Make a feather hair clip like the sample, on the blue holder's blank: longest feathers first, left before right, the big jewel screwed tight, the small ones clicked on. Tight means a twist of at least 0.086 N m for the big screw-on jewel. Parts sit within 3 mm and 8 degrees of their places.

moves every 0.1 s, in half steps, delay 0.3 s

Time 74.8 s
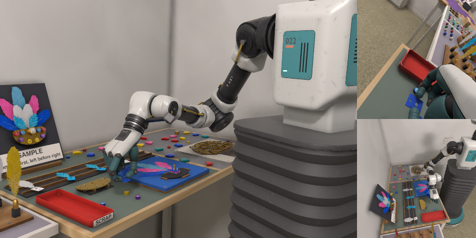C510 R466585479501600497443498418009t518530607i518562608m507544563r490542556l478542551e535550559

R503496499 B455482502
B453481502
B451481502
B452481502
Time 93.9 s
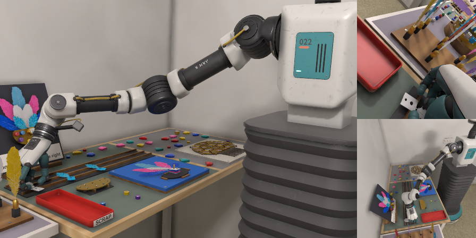C510 R403596486500600500462500408015t517525607i518568608m507543574r490540566l479539559e487532527

hold
hold
hold
hold
Rt500505500i500495500
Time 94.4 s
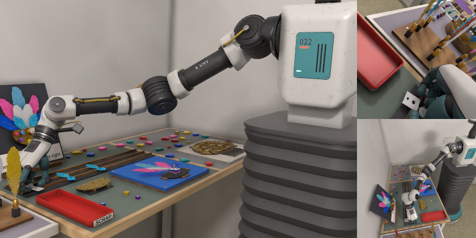C510 R403597486500600500462500408015t517526606i518568608m507543574r490540566l479539559e487532526

R504496500499502502500
Ri500495500
R504496502500500500500i501494499
hold
Rt500498500i500498499
Rt500501499i500497498m500500499r500500499l500500499
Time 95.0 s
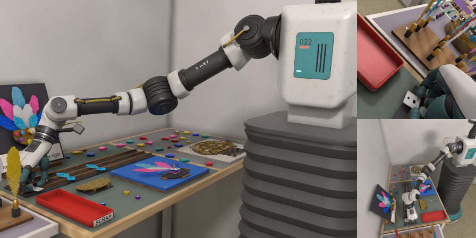C510 R404597486500600500461500408008t517530606i518563608m507543574r490540566l479539559e487532527

Rt501504498i501495497m500500497r500500497l500500497
R503496499i501496498
Rt500501499i500497499m500500497r500500497l501500497
Ri500498499m500500497r500500497
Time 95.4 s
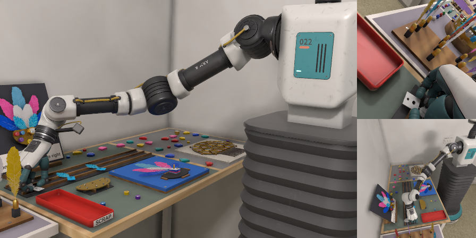C510 R403597486500600500462500408008t517529606i518562608m507543573r490540565l479540558e487532527

Rm500500497l500500498
Rm500500497r500501498l500501498
R504496500m500501498
hold
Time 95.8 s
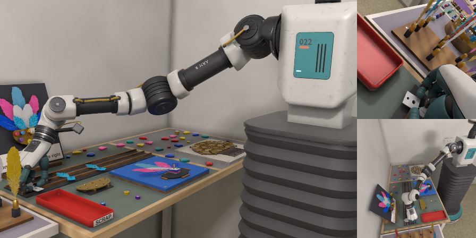C510 R403597486500600500461500408008t518530606i518563608m507543568r490540561l479540555e487532527

R504492500
R503480499e498484495
R503462499t500502499i501496499r500501499e499466493
R503444499e498452495
R504444500e500452496
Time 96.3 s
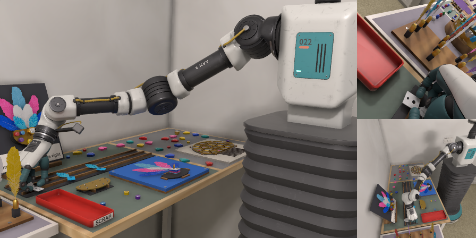C510 R403596486500600500461500408009t518530606i518563608m507544567r490541560l479541554e487531527

R506452501e498456495
R504460500e499458490
R504460500e500458488
R504460500e499458490
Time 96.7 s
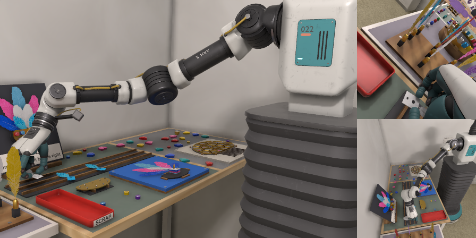C510 R403585486500600500461500408008t518530606i518563608m507544567r490542559l479541554e487522527

R504456500e498456492
R504456500e499456490
R504462500e499458486
R504476500e498468483
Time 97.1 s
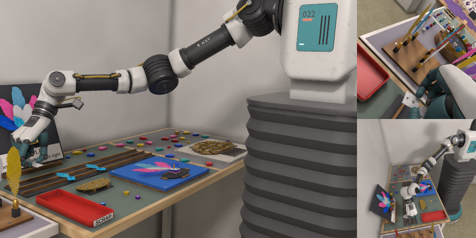C510 R403577486500600500461500408008t518530606i518563608m507544567r490542559l479541554e487514526

hold
hold
R503498499
hold
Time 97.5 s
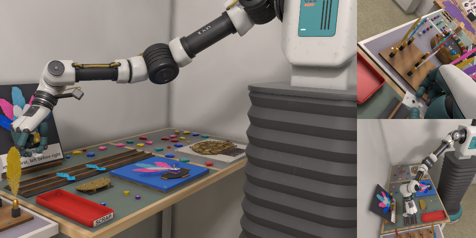C510 R403573486500600500462500408008t518530606i518563608m507544567r490542559l479541554e487507525

hold
R523496499
R545500497
R570504497500498500500
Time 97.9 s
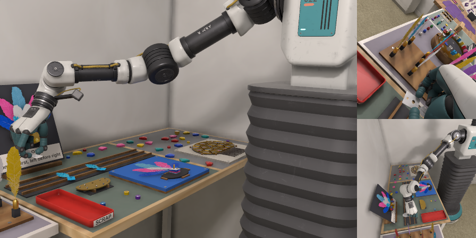C510 R403573486500600500461500408008t518530606i518563608m507544567r490542559l479541554e487508524

R588504494500496500500
R605508492
R613512489501496498500t499502499i500495498
R618514489t500503498i501494497m500500499r500501499l500500499
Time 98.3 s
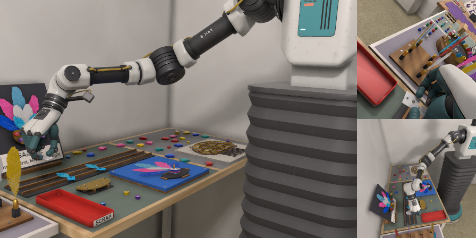C510 R416575485500600501463500407008t518530606i518563608m507544567r490542559l479541554e494509541

R618514489499496497500t500504498m500500498r500501498l500501498
R620514489499496497500i501493497m500500497
R619512488499496497500t500505497r499501498
R618512489499496497500m500501498l500500499
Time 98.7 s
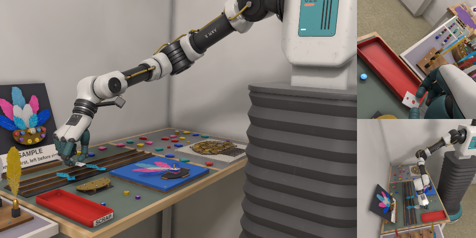C510 R439578483500600501465501406008t518530607i518563608m507544566r490542558l479541553e500500558

R618514489499496497500
R618514489501496498500r500500499
R613512489501496498500
R599510491
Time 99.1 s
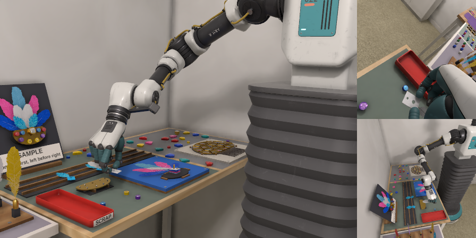C510 R464581481502600500468501405009t518530606i518563609m507545563r490543557l478541551e507498566

R578510491501498498500
R545504493501498498500
Rt499502498i501495497
Rt499501499i501496498m500499502r500500501l501500501
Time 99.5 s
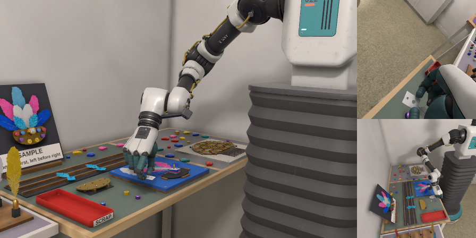C510 R484584480502600501469502405009t518530606i518563609m507545563r490543556l478541551e522508570

Rr500499502l501500502
Rm500499503r500499502
Rr500499502l500499502 B499500496
B495499483
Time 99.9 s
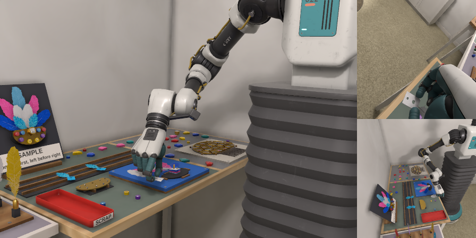C510 R486584480503600501470502405008t517530607i518563608m507544564r490542557l479541552e524509570

B489497465
R504498502 B484496450
B480496440
B479495436
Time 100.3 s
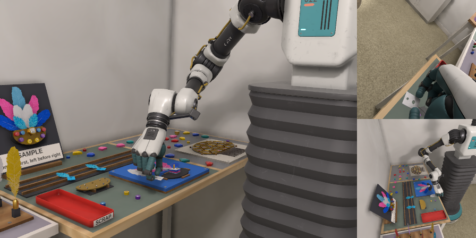C510 R486584486503600501465502406008t517530607i518563608m507544566r490542559l478540554e529509575

B480495438
B483496446
B487498459
B493499477
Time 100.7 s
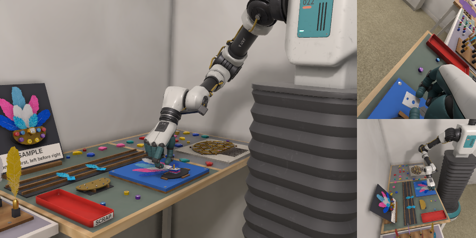C510 R494584515503600500449502414008t517530607i518563608m507544566r490542559l478540554e551509593

hold
hold
hold
hold
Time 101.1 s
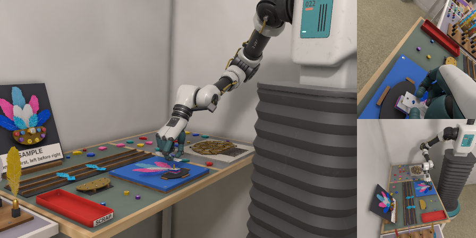C510 R498584526503600500442502419008t517530607i518563608m507544566r490542559l478540554e563510599

hold
hold
hold
hold
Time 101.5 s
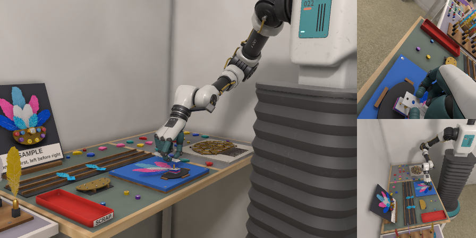C510 R498584525503600500442502419008t517530607i518563608m507544566r490542559l478540554e562509599

hold
R499500497
R498504499498502499500
R498508499496504498500
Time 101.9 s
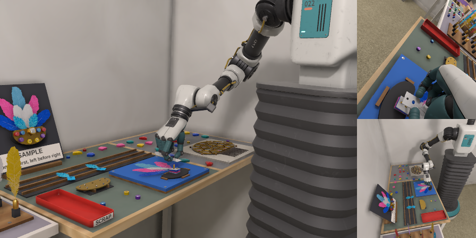C510 R498584525503600500442502419008t517530607i518563608m507544566r490542559l478540554e562509599

R496510498497504496500
R496510498497504496500
R498508499
R499506497498502499500
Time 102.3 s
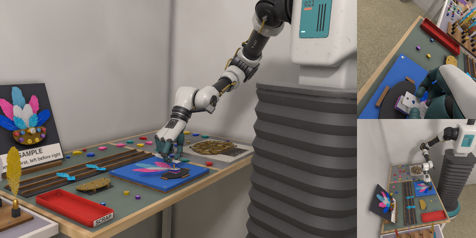C510 R498586526504600498440501420008t517530607i518563608m507544566r490542559l478540554e563510599

R499506497
R501506498
R501506498
R499506497
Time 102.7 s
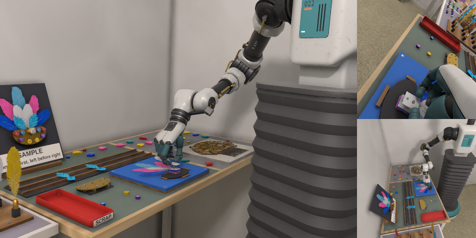C510 R497588526506600497439501421008t517530607i518563608m507544566r490542559l478540554e564512598

R499508497
R499508497
R499508497
R499508497
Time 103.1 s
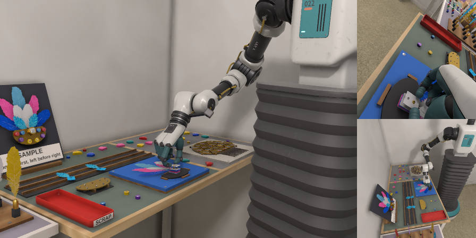C510 R498590526506600497439501421008t517530607i518563608m507544566r490542559l478540554e565514596

R501506498
hold
hold
hold
